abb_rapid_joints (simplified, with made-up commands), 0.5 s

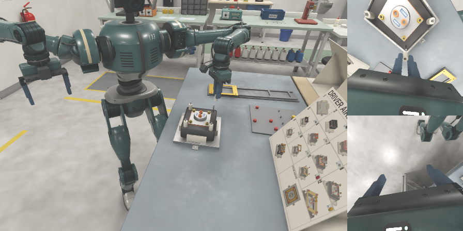R joints 41 115 -20 132 -61 94 -161, 250 -379 235, 0 0 -100, -18 98 0, 110. L joints 103 61 -95 120 -81 92 -42, 388 241 154, 1 0 -100, -98 20 -1, 15. Torso joints 383. Base. Camera 1041 -315 604, -73 39 -56, 46 89 1
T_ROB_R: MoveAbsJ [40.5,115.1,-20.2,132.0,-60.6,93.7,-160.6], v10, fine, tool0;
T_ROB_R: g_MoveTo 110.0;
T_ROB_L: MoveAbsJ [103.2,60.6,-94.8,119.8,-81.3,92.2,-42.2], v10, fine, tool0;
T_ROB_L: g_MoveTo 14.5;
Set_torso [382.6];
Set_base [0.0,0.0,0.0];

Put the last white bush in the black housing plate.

T_ROB_R: MoveAbsJ [40.6,115.1,-20.3,132.0,-60.6,93.7,-160.7], v10, fine, tool0;
T_ROB_L: MoveAbsJ [101.8,60.1,-95.4,120.7,-82.9,90.9,-40.0], v30, fine, tool0;
T_ROB_L: g_MoveTo 0.2;
Set_base [-0.1,0.2,0.0];
